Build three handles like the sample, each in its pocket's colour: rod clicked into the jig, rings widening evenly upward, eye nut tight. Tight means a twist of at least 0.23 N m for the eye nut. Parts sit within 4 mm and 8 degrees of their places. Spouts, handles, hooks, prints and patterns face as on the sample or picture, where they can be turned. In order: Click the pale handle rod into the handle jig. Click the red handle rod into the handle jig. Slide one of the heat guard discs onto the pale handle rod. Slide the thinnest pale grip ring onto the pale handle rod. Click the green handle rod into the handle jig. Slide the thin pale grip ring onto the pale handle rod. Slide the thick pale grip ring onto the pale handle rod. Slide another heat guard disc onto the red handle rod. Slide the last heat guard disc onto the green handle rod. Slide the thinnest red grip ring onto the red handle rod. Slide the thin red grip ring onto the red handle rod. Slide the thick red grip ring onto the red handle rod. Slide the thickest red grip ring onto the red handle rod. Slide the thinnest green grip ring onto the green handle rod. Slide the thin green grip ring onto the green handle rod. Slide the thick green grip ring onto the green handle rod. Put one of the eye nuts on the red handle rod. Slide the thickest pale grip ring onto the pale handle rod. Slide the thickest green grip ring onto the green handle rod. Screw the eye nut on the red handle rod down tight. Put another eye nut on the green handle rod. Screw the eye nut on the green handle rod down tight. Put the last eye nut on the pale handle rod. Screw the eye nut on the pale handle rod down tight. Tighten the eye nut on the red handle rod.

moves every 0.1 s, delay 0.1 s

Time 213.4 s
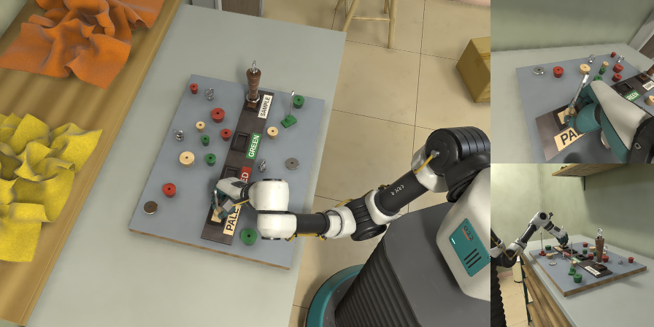C559 R487775378466592479450501587006t514532624i516561625m507546562r490543555l478542551e582776374

R502484500t503511497i502490497m500500501
R502488500t502508498i501494498
R501493500t500503499
R501494500i500497499
Rt500503499r500500501
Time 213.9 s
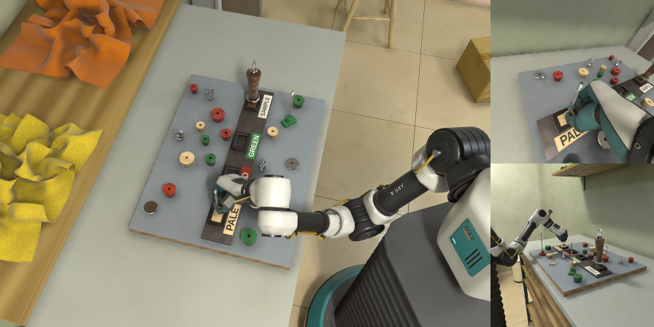C559 R487770378465591480450500587000t515537623i517555624m507545563r490543555l478542551e580775373

Rm499499501l500500501
Ri500498500
hold
Rm500500501r500499501l501500501
R501497499
R501496499m500500501
R502494499m500500501
